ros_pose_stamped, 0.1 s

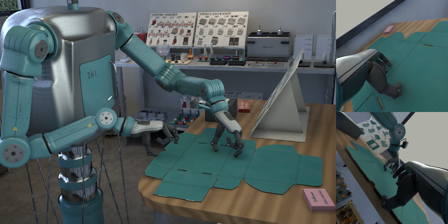R 388 -35 35, 45 20 -87, 79 36 49, 43, tips 16 6 116, 15 84 116, 6 43 74. L 568 36 9, -10 -24 -96, -94 35 0, 40, tips 15 -8 115, 15 -84 117, 6 -43 74. Base. Camera 831 -1115 539, -35 88 -31, 93 36 -5
right_pose: {position: {x: 0.3881, y: -0.0349, z: 0.0349}, orientation: {x: 0.523, y: 0.813, z: 0.213, w: 0.138}}
right_gripper: {position: 0.0429}
right_thumb: {thumb_x: 0.0163, thumb_y: 0.0058, thumb_z: 0.1162}
right_index: {index_x: 0.0153, index_y: 0.0841, index_z: 0.1161}
right_middle: {middle_x: 0.0059, middle_y: 0.0433, middle_z: 0.0741}
left_pose: {position: {x: 0.5675, y: 0.0357, z: 0.0095}, orientation: {x: 0.563, y: -0.816, z: 0.073, w: 0.110}}
left_gripper: {position: 0.0401}
left_thumb: {thumb_x: 0.0154, thumb_y: -0.0084, thumb_z: 0.1153}
left_index: {index_x: 0.0147, index_y: -0.0837, index_z: 0.1165}
left_middle: {middle_x: 0.0059, middle_y: -0.0432, middle_z: 0.0741}
base: {forward: 0.0000, left: 0.0000, turn_left: 0.000}

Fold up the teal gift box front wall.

right_pose: {position: {x: 0.3975, y: -0.0349, z: 0.0520}, orientation: {x: 0.521, y: 0.814, z: 0.217, w: 0.141}}
right_gripper: {position: 0.0279}
right_thumb: {thumb_x: 0.0143, thumb_y: 0.0118, thumb_z: 0.1142}
right_index: {index_x: 0.0152, index_y: 0.0839, index_z: 0.1164}
right_middle: {middle_x: 0.0060, middle_y: 0.0436, middle_z: 0.0746}
left_pose: {position: {x: 0.5655, y: 0.0360, z: -0.0071}, orientation: {x: 0.564, y: -0.815, z: 0.074, w: 0.108}}
left_gripper: {position: 0.0375}
left_thumb: {thumb_x: 0.0134, thumb_y: -0.0124, thumb_z: 0.1163}
left_index: {index_x: 0.0144, index_y: -0.0851, index_z: 0.1170}
left_middle: {middle_x: 0.0059, middle_y: -0.0432, middle_z: 0.0740}
base: {forward: 0.0000, left: 0.0002, turn_left: 0.000}
